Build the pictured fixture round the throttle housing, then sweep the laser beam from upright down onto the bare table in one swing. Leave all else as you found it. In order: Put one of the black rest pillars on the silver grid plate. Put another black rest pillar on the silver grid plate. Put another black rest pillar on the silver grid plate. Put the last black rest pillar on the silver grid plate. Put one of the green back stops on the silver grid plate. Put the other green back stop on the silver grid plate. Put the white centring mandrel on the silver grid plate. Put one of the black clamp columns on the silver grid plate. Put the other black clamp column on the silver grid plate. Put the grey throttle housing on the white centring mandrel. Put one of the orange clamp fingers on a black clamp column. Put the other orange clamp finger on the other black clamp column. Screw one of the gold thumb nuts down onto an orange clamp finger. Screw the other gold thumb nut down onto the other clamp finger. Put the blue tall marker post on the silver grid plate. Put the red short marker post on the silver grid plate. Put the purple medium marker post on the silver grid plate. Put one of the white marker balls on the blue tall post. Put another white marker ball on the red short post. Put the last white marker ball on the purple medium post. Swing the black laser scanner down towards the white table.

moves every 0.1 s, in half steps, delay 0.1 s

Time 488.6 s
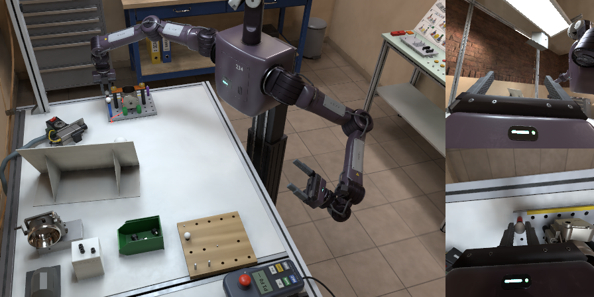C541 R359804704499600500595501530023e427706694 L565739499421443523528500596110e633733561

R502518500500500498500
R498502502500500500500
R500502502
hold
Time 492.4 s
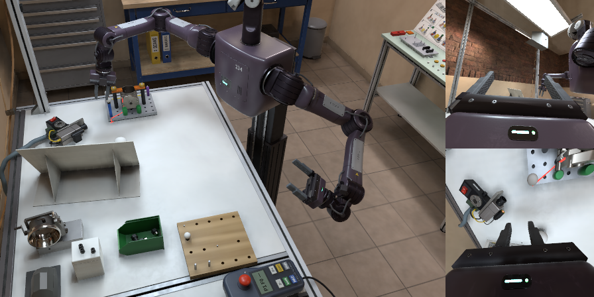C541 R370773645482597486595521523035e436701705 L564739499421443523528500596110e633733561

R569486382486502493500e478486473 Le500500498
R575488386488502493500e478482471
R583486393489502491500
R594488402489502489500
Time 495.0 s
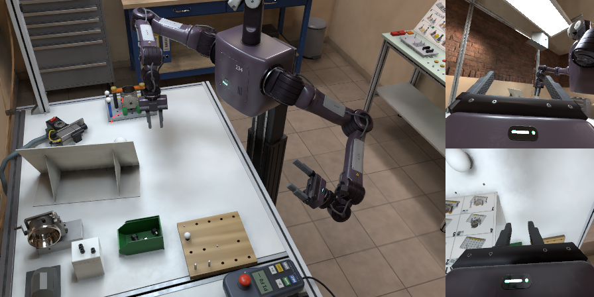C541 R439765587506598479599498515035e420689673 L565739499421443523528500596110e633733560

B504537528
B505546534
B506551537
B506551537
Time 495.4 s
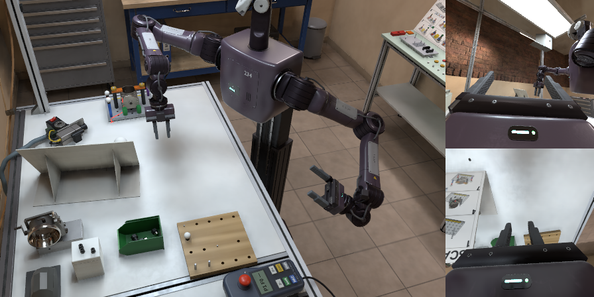C541 R453765563508597479597497524035e428689643 L586739487419443515519500598110e651733553

B505546534
B504537529
R493500512 B502526521
B501514511
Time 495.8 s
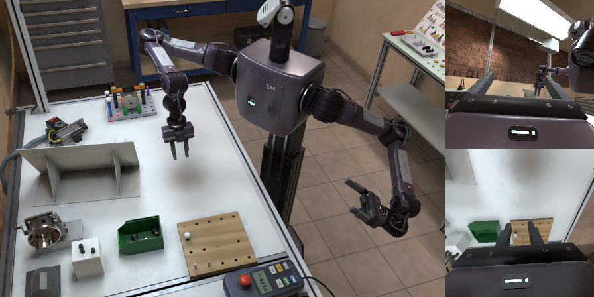C541 R471764539509598480594498533035e436689620 L611739476418443507509499600110e667733550

hold
hold
hold
hold
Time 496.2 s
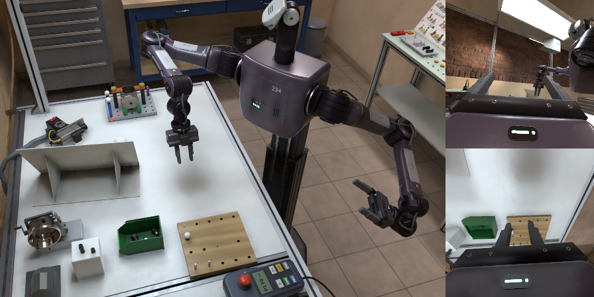C541 R472765538510597480594497534035e437689619 L613739476418443507508500600110e668733550

hold
hold
hold
hold
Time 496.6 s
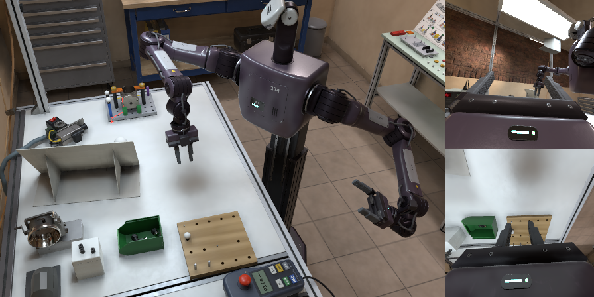C541 R473765537510598480594498534035e437689618 L614739475418443506508500600110e668733550

hold
R498502500500500500504
R501512484502500502500
R504524464506500502500
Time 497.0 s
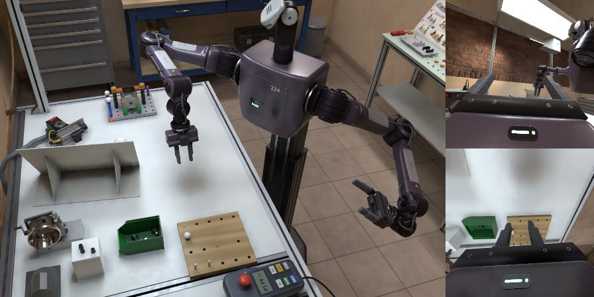C541 R472765536510598480594498534035e437689615 L613739476418443506508500600110e668733550

R506542436512502505500
R505558414516504507500
R508566402516502507500
R508568396514502507500
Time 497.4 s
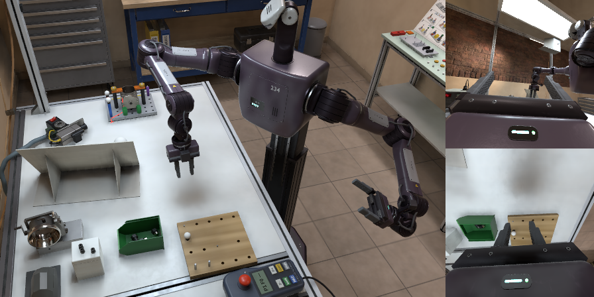C541 R474776521506599490595498533039e441690589 L613739475418443506508500600110e668733550

R508570396510502507500e563524366
R510568398508502506500
R508562408506504504500
R507554420
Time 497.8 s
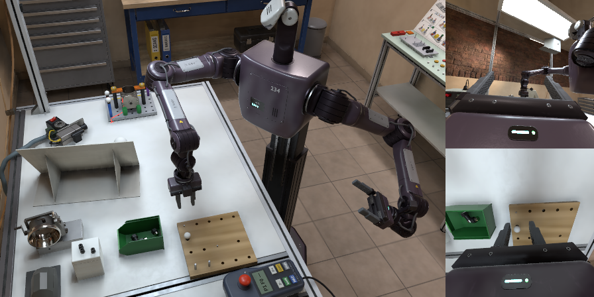C541 R476789500501600498595499531039e452695567 L613739475418443506508500600110e668733550

R503542446500500502500
R502530472500500502500
R499522490
R498520500
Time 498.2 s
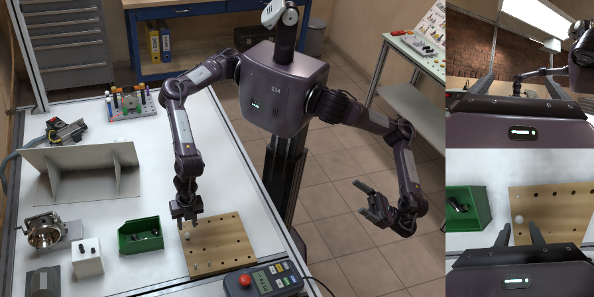C541 R477800487500600500595500530039e464703554 L613739475418443506508500600110e668733550

R498512502
hold
hold
hold
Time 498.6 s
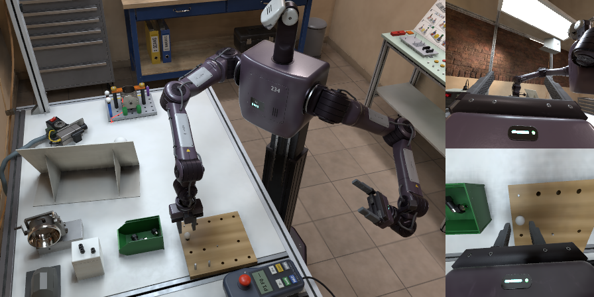C541 R477802486500600500595500530039e464704554 L613739476418443506508500600110e668733550

hold
hold
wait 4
R500518504
R502538504
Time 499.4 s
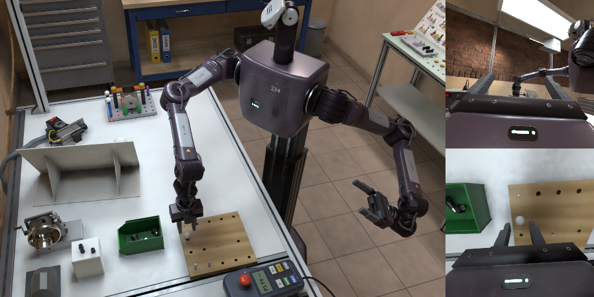C541 R477804486500600500595500530039e465705554 L613739476418443506508500600110e668733550

R502546504
R500540502
R500524504
R500506504
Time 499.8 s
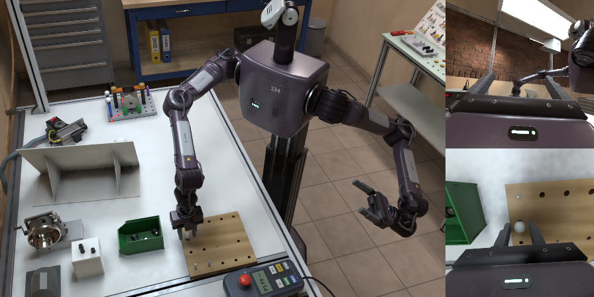C541 R477812487500600500595500530039e467709553 L613739475418443506508500600110e668733550

hold
R500498502500500500473
hold
hold
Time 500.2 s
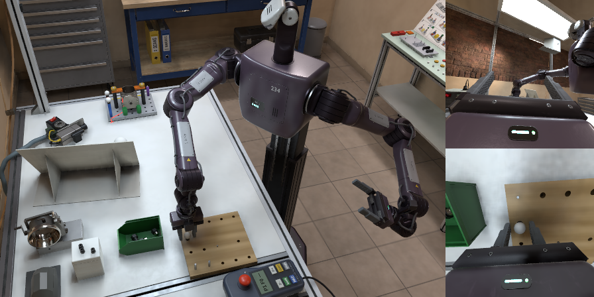C541 R477813486500600500595500530039e467710553 L613739476418443506508500600110e668733550

R500498504
hold
hold
hold
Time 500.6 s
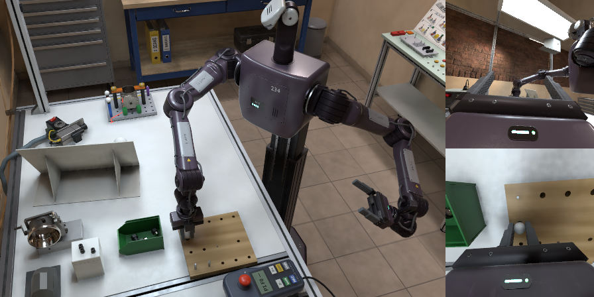C541 R477813487500600500595500530023e467710553 L613739476418443506508500600110e668733550

hold
R500480502
R498464508
R486460535500498500500e466464526
R474468566500496500500
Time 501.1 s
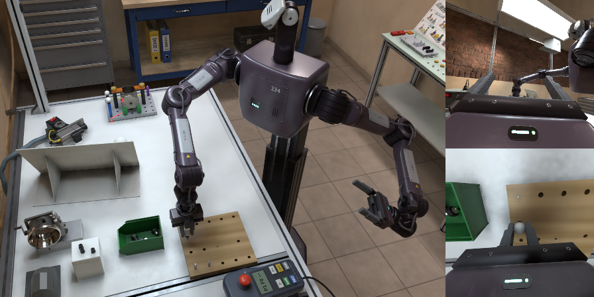C541 R476807489500600500595500531023e463705555 L614739475418443506508500600110e668733550

R462476594500494500500
R455486609500494498500
R455494609500494498500
R462496600500494500500
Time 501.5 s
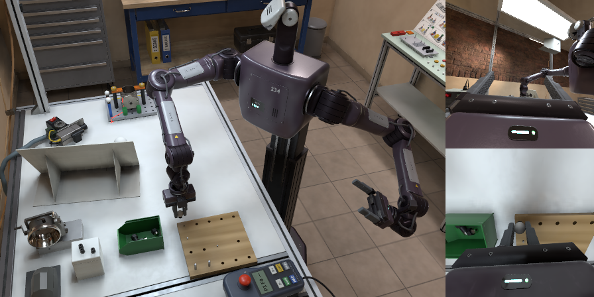C541 R467803511500600499594500535023e446701574 L613739476418443507508500600110e668734550

R471496574500494500500e470484558
R483496547e486488533
R493498522
R497500510
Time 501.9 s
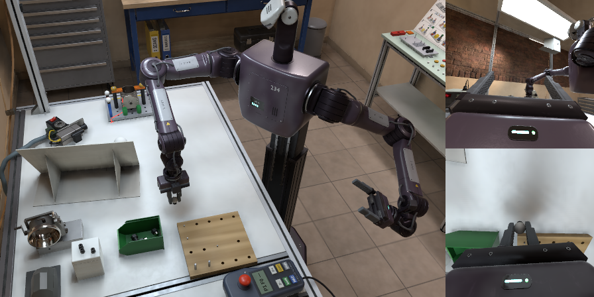C541 R462803522500600499593500538023e441698584 L614739476418443506508500600110e668733550

hold
hold
hold
B495496494
B485489482
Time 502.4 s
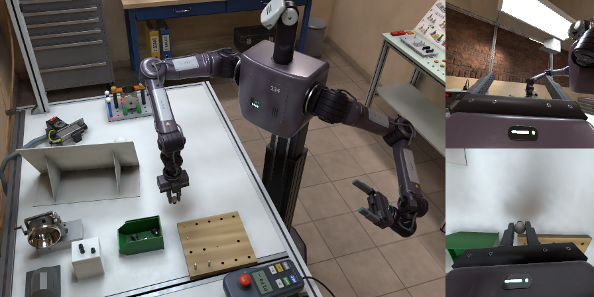C541 R462803522500600500593500537023e441698586 L613739475418443506508500600110e668733550

B474481469
B464475459
B456470451
B451466445
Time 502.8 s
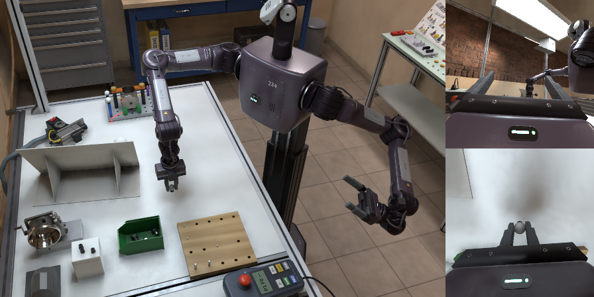C541 R456803548500600500596500528023e442698620 L602739487419443515518500598110e664733557

B449465442
B450466442
B452468445
R500500498 B457470451
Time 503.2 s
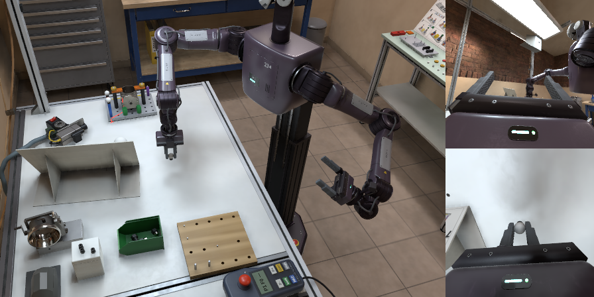C541 R453803596500600499599500510023e452698666 L585739509423443529535500594110e658733566

B464475459
B473481468
B484488480
hold
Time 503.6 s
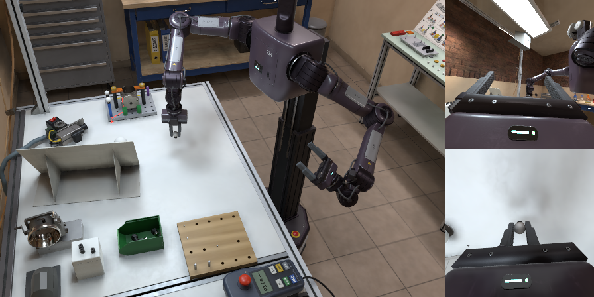C541 R455803627500600499600500499023e460699692 L577738526427443538546500589110e655733572

hold
hold
hold
hold
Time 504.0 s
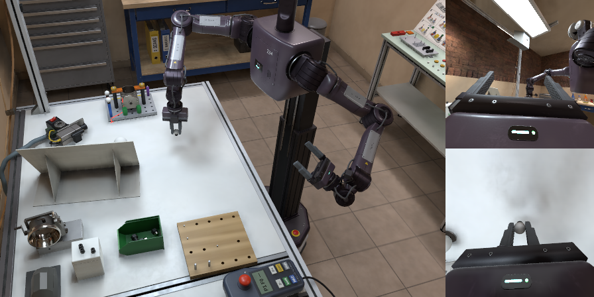C541 R455803626500600500600500498023e460698692 L576739524427443538546499589110e655733572

hold
R502498506500500500500
hold
hold
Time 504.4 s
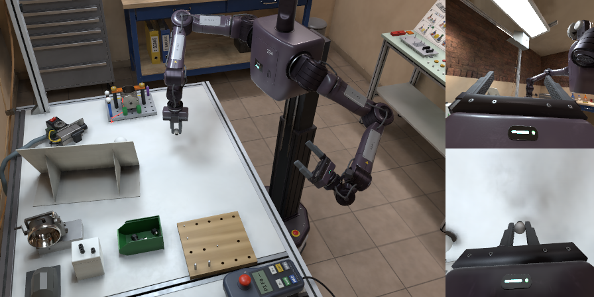C541 R455803627500600500600500498023e460698692 L576739526427443538546500589110e656733572

hold
R493492522500498500500
R483484545500496500500
R469474572498494500500
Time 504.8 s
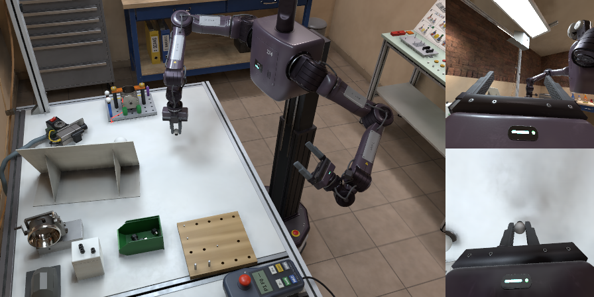C541 R454802629500600500600500500023e460697696 L576739525427443538546500589110e656733572

R456466591500492500500
R449462605500490500500e519476583
R449460609500490502500e527474586
R449458609498490504500
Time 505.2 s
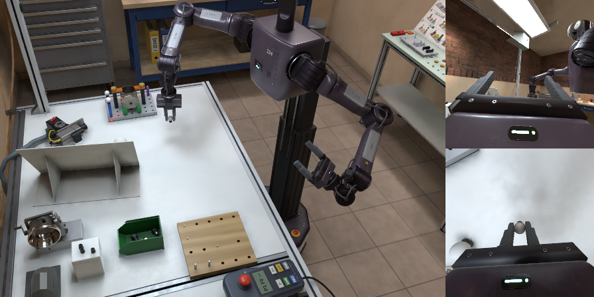C541 R444795649500600499600500506023e465692716 L576739525427443538546500589110e656733572

R449460609498490506500
R445460609498490508500
R445460609497488512500
R445458609495488514500
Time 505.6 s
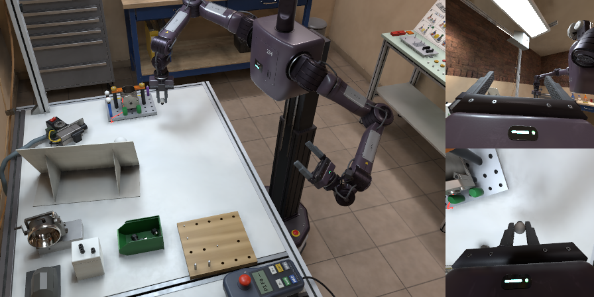C541 R433787670496600497599504513023e472692731 L576739525427443538546500589110e655733572

R445460609493490514500e556512568
R443462609495490514500
R443468607497490512500
R449502603504490500500
